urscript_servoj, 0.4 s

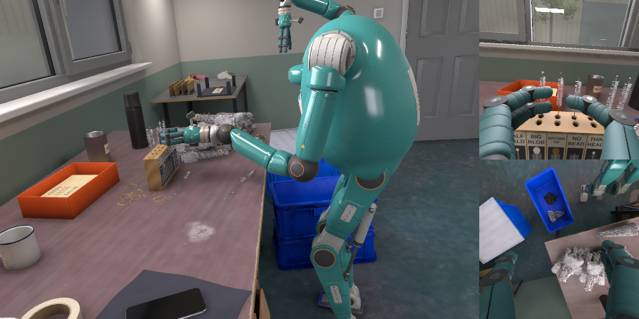R joints -28 103 69 108 113 -112 -63, 299 -451 1141, 0 0 -100, 0 100 0, 126, tips 0 -75 146, 12 74 147, -12 74 147. L joints 20 10 -11 105 -55 -36 151, 602 249 927, 97 23 4, 23 -97 1, 17, tips 0 17 129, 12 -17 131, -12 -17 131. Torso joints 465. Base. Camera -89 1319 1273, 33 -88 -35, -94 -32 -8
servoj([-0.4908, 1.8008, 1.2069, 1.8865, 1.9778, -1.9479, -1.0953]) # right
rq_move(0) # right
set_thumb([0.000, -0.075, 0.146]) # right
set_index([0.012, 0.074, 0.147]) # right
set_middle([-0.012, 0.074, 0.147]) # right
servoj([0.3537, 0.1830, -0.1888, 1.8274, -0.9568, -0.6301, 2.6288]) # left
rq_move(221) # left
set_thumb([0.000, 0.017, 0.129]) # left
set_index([0.012, -0.017, 0.131]) # left
set_middle([-0.012, -0.017, 0.131]) # left
set_torso([0.465])
set_base([0.000, 0.000, 0.0000])

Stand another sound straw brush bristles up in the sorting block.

servoj([0.3058, 0.3748, -0.2985, 2.0133, -0.6123, -0.7839, 2.3493]) # left
rq_move(219) # left
set_thumb([0.000, 0.018, 0.130]) # left
set_base([0.000, 0.000, -0.0001])
